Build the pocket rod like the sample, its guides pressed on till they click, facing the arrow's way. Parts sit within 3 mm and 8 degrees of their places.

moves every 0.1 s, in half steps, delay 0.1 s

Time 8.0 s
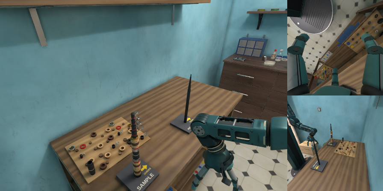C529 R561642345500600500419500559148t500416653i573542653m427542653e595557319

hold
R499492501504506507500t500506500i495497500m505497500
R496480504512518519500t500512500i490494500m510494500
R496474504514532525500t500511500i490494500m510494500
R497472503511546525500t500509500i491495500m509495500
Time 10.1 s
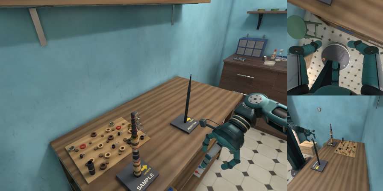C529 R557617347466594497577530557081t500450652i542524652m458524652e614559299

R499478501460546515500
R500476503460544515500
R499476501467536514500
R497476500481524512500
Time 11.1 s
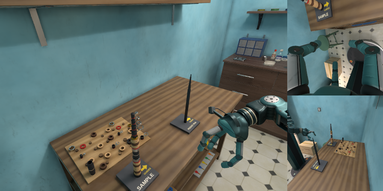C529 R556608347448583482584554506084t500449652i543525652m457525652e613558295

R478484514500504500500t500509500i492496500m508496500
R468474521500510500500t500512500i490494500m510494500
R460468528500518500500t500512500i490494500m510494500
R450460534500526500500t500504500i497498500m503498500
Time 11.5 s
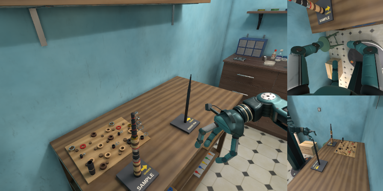C529 R551604351447583484584554501066t500459652i536521652m464521652e614559297

R443454538500530500500t500506499i492495498m508495498
R437450540500532500500t500502500i498499500m502499500
R435450542501534501500t500504500i496498500m504498500
R437454540501534501500t500505499i494497499m506497499
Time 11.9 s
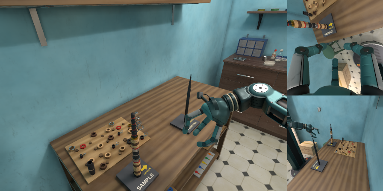C529 R540596358446584495583553485052t500465652i530517652m470517652e614559299

R440460538501532501500t500513496i483490494m517490494
R444468534501524501500t500501500i498499500m502499500
R453478526501518501500t500496502i504503502m496503502
R464490519500510500500
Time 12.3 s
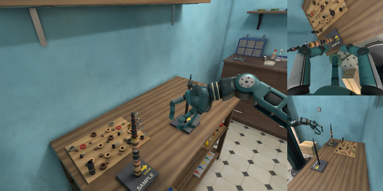C529 R527587367445583507578554467031t500474650i520511649m481511649e612559306

R474498513500504500500
R487500506
hold
hold
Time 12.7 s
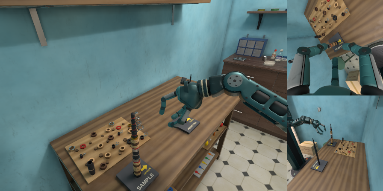C529 R521586370446584510576554464047t500467653i528516652m472516652e609559310

hold
hold
B501500500
B508500500
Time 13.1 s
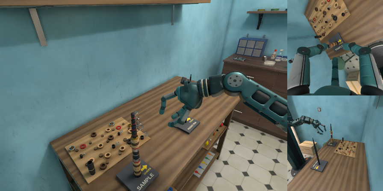C529 R521586370446583510576554464048t500467653i528516652m472516652e609559310

B520500500
B535500500
B547500499
B555500499
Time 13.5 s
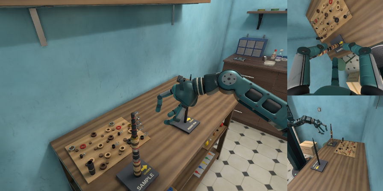C529 R516585374445583511576554464048t500467653i528516652m472516652e602559314

B559500499
B559500499
B553500499
B545500500
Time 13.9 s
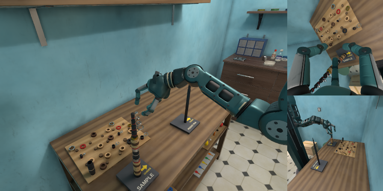C529 R492586392446584510576554463048t500467653i528516652m472516652e578559333

B534500500
B520500500
hold
hold
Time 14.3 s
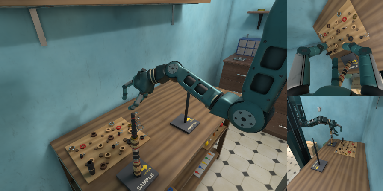C529 R481586400446584510576553463048t500467653i528516652m472516652e570559338

hold
hold
hold
hold
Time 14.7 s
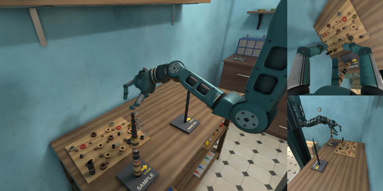C529 R483585399446583511576554463048t500467653i528516652m472516652e570559338

hold
hold
hold
R501500499
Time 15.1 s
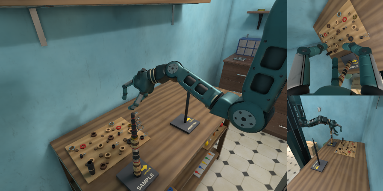C529 R482586399446583510576554463048t500467653i528516652m472516652e570559338

R500508500e500508500
R499520501e500520500
R499532501e500532500
R500540500e500538500
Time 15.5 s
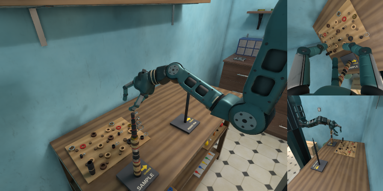C529 R482588399446583510576554463048t500467653i528516652m472516652e570561338

R500548500e501542499
R500552500e501542499
R500546500e501542499
R500540500e500542500
